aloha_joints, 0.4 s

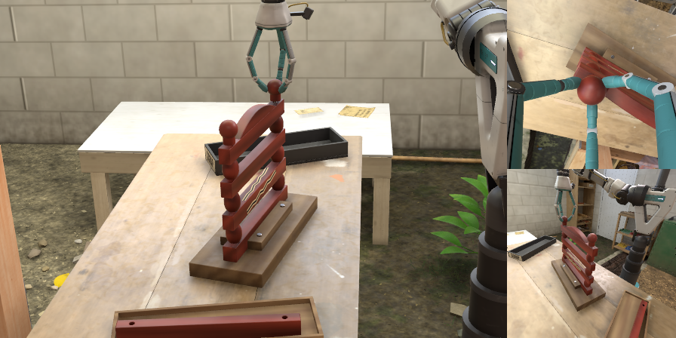R joints -24 114 39 121 113 -86 -26, 468 -371 1055, 0 1 -100, 35 94 1, 30, tips 0 -21 198, 18 11 198, -18 12 199. Torso joints 324. Base. Camera 494 1457 1612, 2 -92 -39, -100 0 -4
[-0.418, 1.998, 0.674, 2.112, 1.971, -1.502, -0.445, 0.17, 0.000, -0.021, 0.198, 0.018, 0.011, 0.198, -0.018, 0.012, 0.199, 0.324, 0.000, 0.000, 0.000]

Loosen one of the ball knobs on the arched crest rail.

[-0.490, 1.966, 0.769, 2.110, 1.947, -1.551, -1.395, 0.21, 0.000, 0.015, 0.182, -0.025, -0.015, 0.175, 0.026, -0.016, 0.174, 0.324, 0.000, 0.000, 0.000]
